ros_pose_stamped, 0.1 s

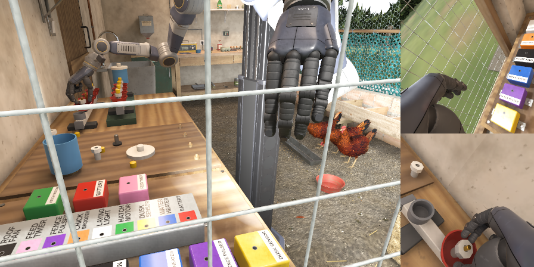R 517 -389 950, -1 -1 -100, 100 6 -1, 37, tips 15 20 125, 23 72 125, 6 73 125, -10 40 64, -21 39 58. L 322 551 1110, 0 0 -100, -77 -64 0, 96, tips 15 12 123, 21 -106 124, 4 -106 125, -13 -107 122, -28 -104 102. Base. Camera 579 801 1221, -43 -82 -38, -88 47 -2
right_pose: {position: {x: 0.5167, y: -0.3887, z: 0.9501}, orientation: {x: 0.684, y: 0.730, z: -0.006, w: 0.000}}
right_gripper: {position: 0.0371}
right_thumb: {thumb_x: 0.0147, thumb_y: 0.0203, thumb_z: 0.1246}
right_index: {index_x: 0.0231, index_y: 0.0723, index_z: 0.1252}
right_middle: {middle_x: 0.0059, middle_y: 0.0726, middle_z: 0.1251}
right_ring: {ring_x: -0.0099, ring_y: 0.0403, ring_z: 0.0645}
right_little: {little_x: -0.0214, little_y: 0.0389, little_z: 0.0581}
left_pose: {position: {x: 0.3219, y: 0.5511, z: 1.1099}, orientation: {x: 0.906, y: -0.423, z: -0.001, w: 0.001}}
left_gripper: {position: 0.0960}
left_thumb: {thumb_x: 0.0150, thumb_y: 0.0120, thumb_z: 0.1231}
left_index: {index_x: 0.0211, index_y: -0.1057, index_z: 0.1242}
left_middle: {middle_x: 0.0040, middle_y: -0.1062, middle_z: 0.1253}
left_ring: {ring_x: -0.0125, ring_y: -0.1069, ring_z: 0.1215}
left_little: {little_x: -0.0281, little_y: -0.1044, little_z: 0.1022}
base: {forward: 0.0000, left: 0.0000, turn_left: 0.000}

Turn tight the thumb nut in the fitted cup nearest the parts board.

right_pose: {position: {x: 0.5174, y: -0.3897, z: 0.9507}, orientation: {x: 0.516, y: 0.857, z: -0.002, w: 0.000}}
right_gripper: {position: 0.0376}
right_thumb: {thumb_x: 0.0147, thumb_y: 0.0204, thumb_z: 0.1246}
right_index: {index_x: 0.0231, index_y: 0.0724, index_z: 0.1252}
right_middle: {middle_x: 0.0059, middle_y: 0.0727, middle_z: 0.1251}
right_ring: {ring_x: -0.0099, ring_y: 0.0403, ring_z: 0.0662}
right_little: {little_x: -0.0208, little_y: 0.0390, little_z: 0.0592}
left_pose: {position: {x: 0.3220, y: 0.5513, z: 1.1099}, orientation: {x: 0.906, y: -0.423, z: -0.001, w: 0.000}}
